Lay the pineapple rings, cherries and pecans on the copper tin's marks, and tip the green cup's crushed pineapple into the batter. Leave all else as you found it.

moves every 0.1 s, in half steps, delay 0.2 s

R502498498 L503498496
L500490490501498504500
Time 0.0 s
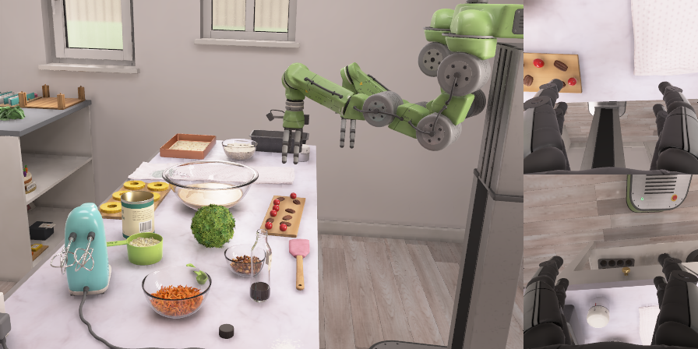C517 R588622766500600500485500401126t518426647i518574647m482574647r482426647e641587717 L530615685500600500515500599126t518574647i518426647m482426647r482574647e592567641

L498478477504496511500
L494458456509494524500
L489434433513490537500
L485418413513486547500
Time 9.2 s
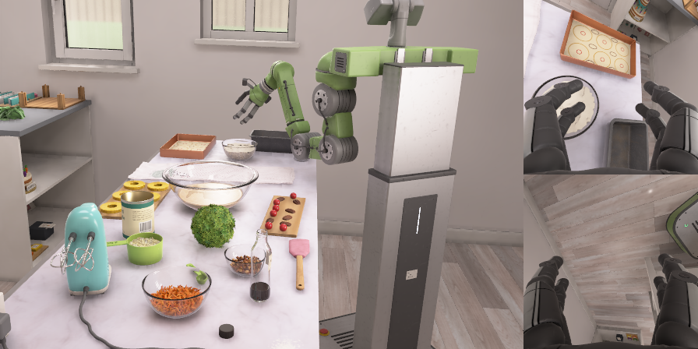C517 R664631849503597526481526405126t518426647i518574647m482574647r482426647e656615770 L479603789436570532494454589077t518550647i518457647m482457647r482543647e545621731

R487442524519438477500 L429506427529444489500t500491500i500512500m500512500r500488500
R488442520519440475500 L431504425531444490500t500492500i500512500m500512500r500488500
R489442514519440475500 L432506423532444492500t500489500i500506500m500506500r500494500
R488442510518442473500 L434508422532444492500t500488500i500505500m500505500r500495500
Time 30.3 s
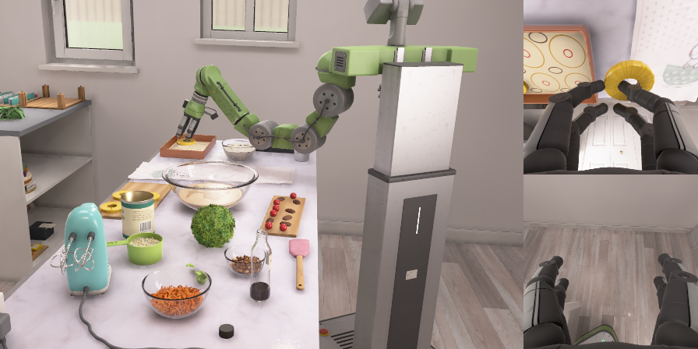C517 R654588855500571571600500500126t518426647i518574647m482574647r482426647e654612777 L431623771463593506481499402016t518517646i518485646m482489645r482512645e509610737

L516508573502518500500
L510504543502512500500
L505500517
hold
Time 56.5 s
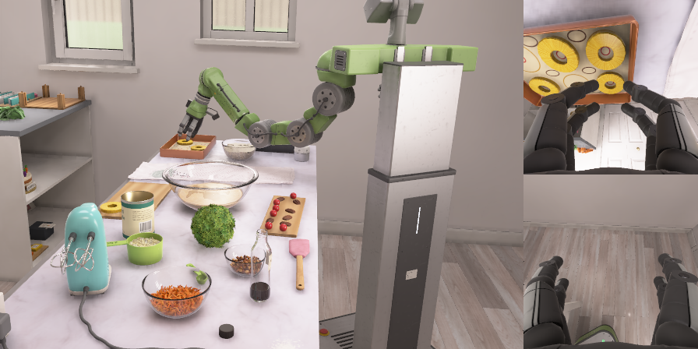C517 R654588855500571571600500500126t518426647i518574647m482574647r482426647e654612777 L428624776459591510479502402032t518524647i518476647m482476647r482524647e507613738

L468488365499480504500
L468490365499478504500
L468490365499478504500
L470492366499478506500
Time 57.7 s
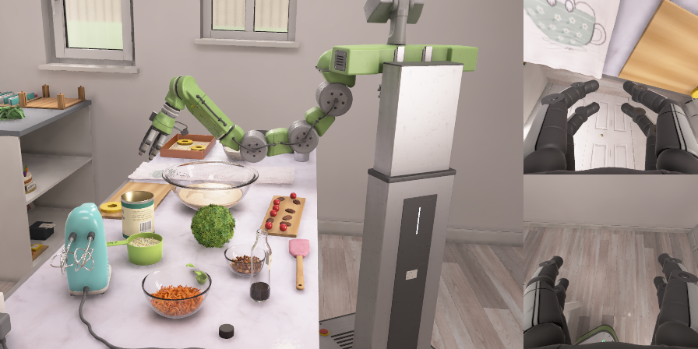C517 R654588855500571571600500500126t518426647i518574647m482574647r482426647e654612777 L405621691451586490523501403032t518524647i518476647m482476647r482524647e497614701

L470504366496484507500
L469506367496484507500
L469508367497484505500
L471508370497486505500
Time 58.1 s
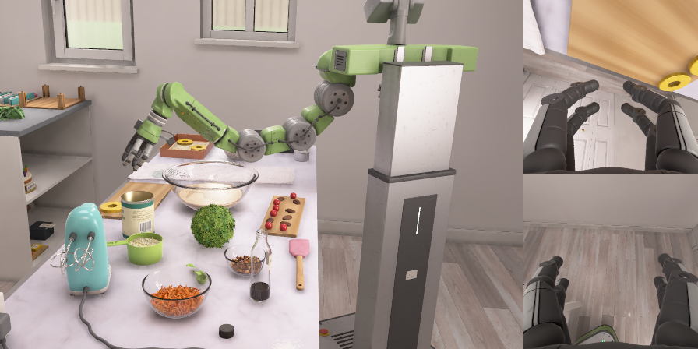C517 R654588855500571571600500500126t518426647i518574647m482574647r482426647e654612777 L398622662449584482534501406032t518524647i518476647m482476647r482524647e494610688

L472506376495488507500
L475506389495490507500
L481504419497492505500
L490500449
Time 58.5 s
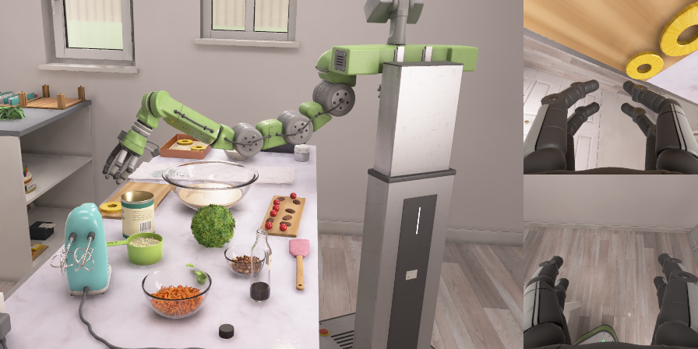C517 R654588855500571571600500500126t518426647i518574647m482574647r482426647e654612777 L391625636448582475543500410032t518524647i518476647m482476647r482524647e491600677

L494498478
hold
hold
hold
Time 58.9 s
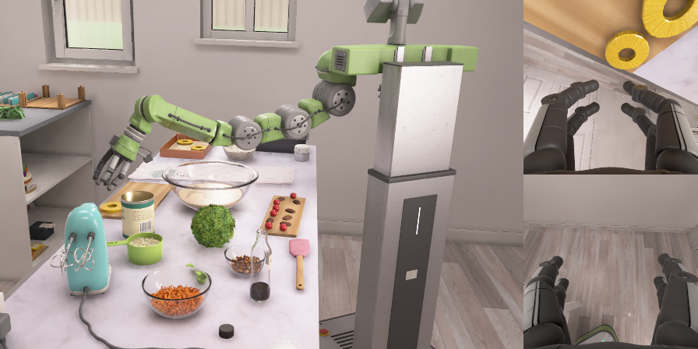C517 R654588855500571571600500500126t518426647i518574647m482574647r482426647e654612777 L389625629448581474545500410033t518524647i518476647m482476647r482524647e490596674

hold
hold
L504510499500498500500
L507524497
L509542498
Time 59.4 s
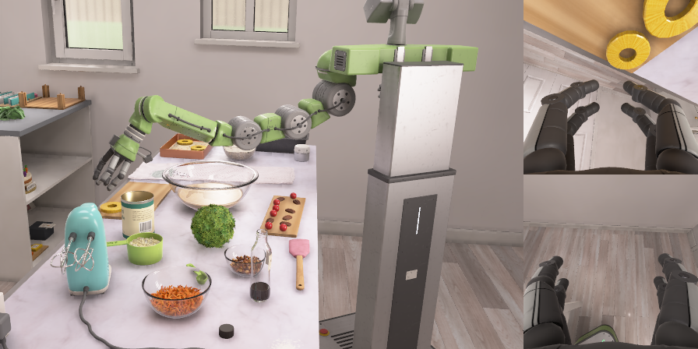C517 R654588855500571571600500500126t518426647i518574647m482574647r482426647e654612777 L389626629448581474545500411033t518524647i518476647m482476647r482524647e490596674

L508550500
L506550499500498502500
L504542499
L502526500
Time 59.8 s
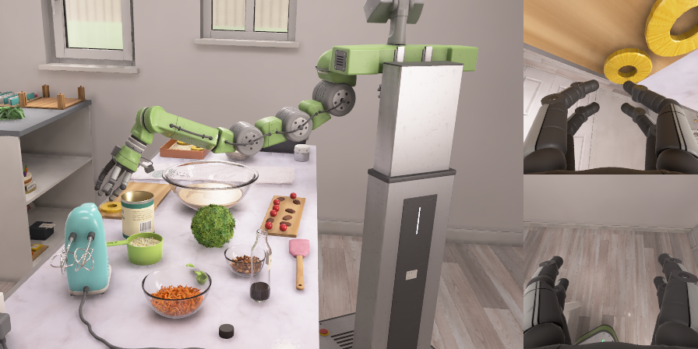C517 R654588855500571571600500500126t518426647i518574647m482574647r482426647e654612777 L390636629448581473546500411033t518524647i518476647m482476647r482524647e492602675

L502514500
hold
L504504499
hold
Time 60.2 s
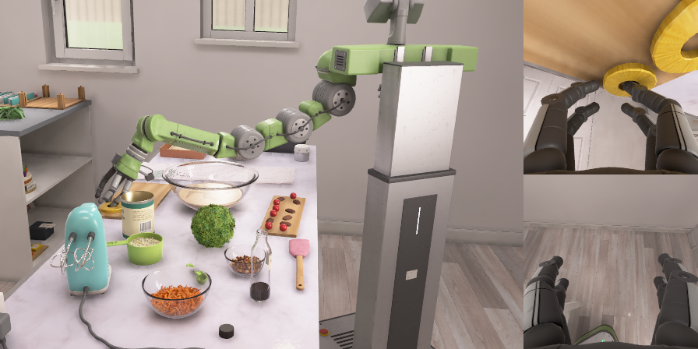C517 R654588855500571571600500500126t518426647i518574647m482574647r482426647e654612777 L390639629447581473546500411032t518524647i518476646m482476647r482524647e493604675

Li500499501
Lt500501500
Lt500498500i500502501m500503500r500497500
L502502498t500492500i500507500m500508500r500491500
L502500498t500493500i500505500m500506500r500494500
Lt500496499i500507498m500506498r500494498
Lt500497499i500507498m500506498r500494498
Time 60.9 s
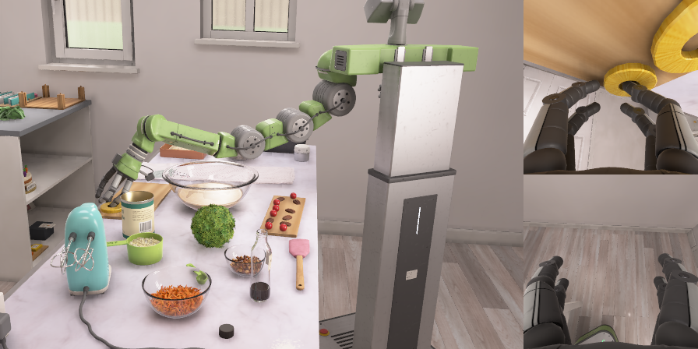C517 R654588855500571571600500500126t518426647i518574647m482574647r482426647e654612777 L390639629447581473546500411025t518520647i518479647m482480647r482519647e493604675

Lt500497499i500507499
hold
Li500504499
Lt500497499m500501500
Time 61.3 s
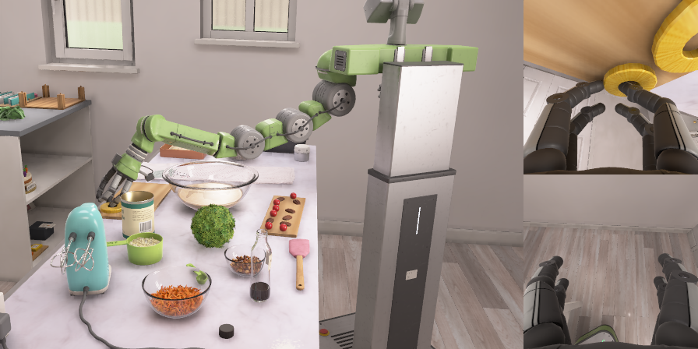C517 R654588855500571571600500500126t518426647i518574647m482574647r482426647e654612777 L390639629448581473546500411017t518517646i518484646m482486645r482513645e493604675

Lr500499500
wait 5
L502496498
L502490498
L502476500
L503460507500502500500
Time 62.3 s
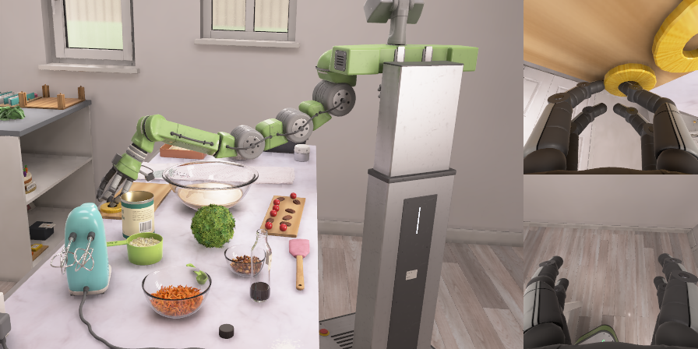C517 R654588855500571571600500500126t518426647i518574647m482574647r482426647e654612777 L390639629448581473546500411017t518517646i518484646m482487645r482512645e493604675

L507448524500504500500
L511446547500508500500
L515456578500512500500
L518468605500516500500
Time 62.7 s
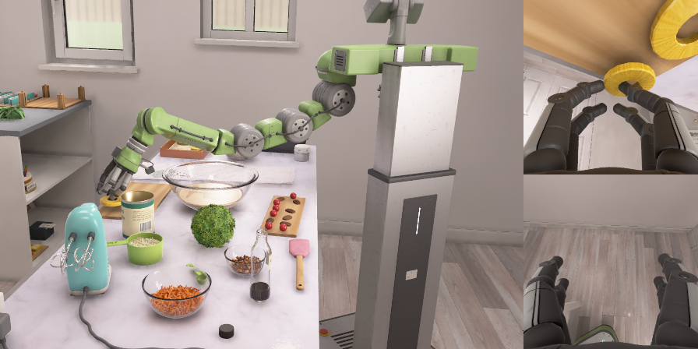C517 R654588855500571571600500500126t518426647i518574647m482574647r482426647e654612777 L391631632447581474544500410017t518517646i518484646m482487645r482512645e492603677

L519478622500518500500
L519482628500520500500
L521486631500522498500
L523486631500522498500
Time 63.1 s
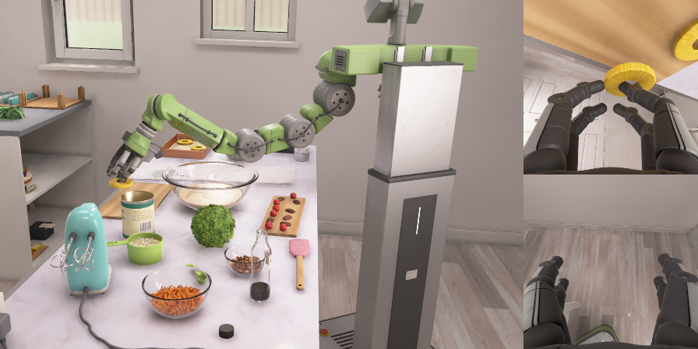C517 R654588855500571571600500500126t518426647i518574647m482574647r482426647e654612777 L394625655444581480534500406017t518517646i518484646m482487645r482512645e495611687

L523486629500522500500
L521488631500524500500
L521490631502524498500
L521490631502524498500
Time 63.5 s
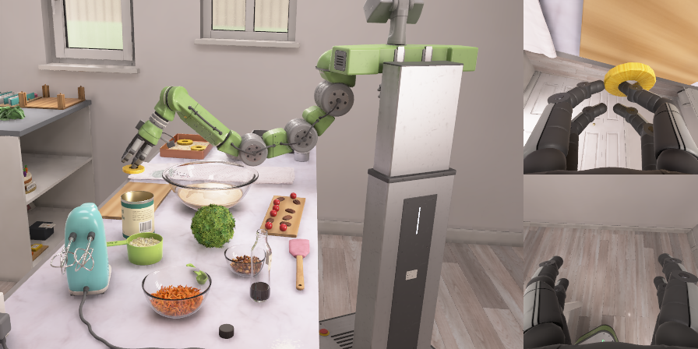C517 R654588855500571571600500500126t518426647i518574647m482574647r482426647e654612777 L398623682442581488519499402017t518517646i518484646m482487645r482512645e498616698

L521490631500526500500
L521492631500526500500
L523494629500526500500
L523496629500526500500
